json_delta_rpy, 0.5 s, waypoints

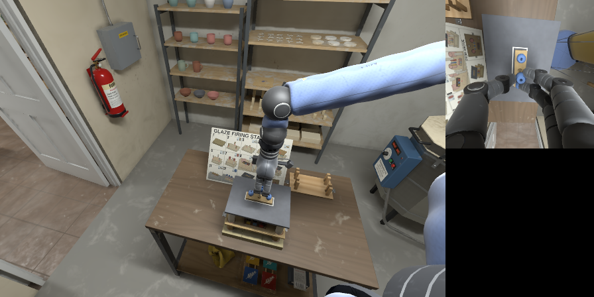R 542 -288 274, -2 0 -100, -87 49 2, 7, tips 0 -18 176, 15 15 178, -15 9 177. Base. Camera 137 -29 906, 71 -18 -68, -25 -97 0

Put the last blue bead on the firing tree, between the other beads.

{"arm": {"position": {"x": 1.2, "y": 2.6, "z": -2.0}, "rotation": {"roll": 0.0, "pitch": -0.1, "yaw": 0.1}, "grip": 0.00, "thumb": {"thumb_x": 0.0, "thumb_y": 7.9, "thumb_z": -2.7}, "index": {"index_x": 0.0, "index_y": -7.4, "index_z": -2.5}, "middle": {"middle_x": 0.0, "middle_y": -4.0, "middle_z": -1.0}}}
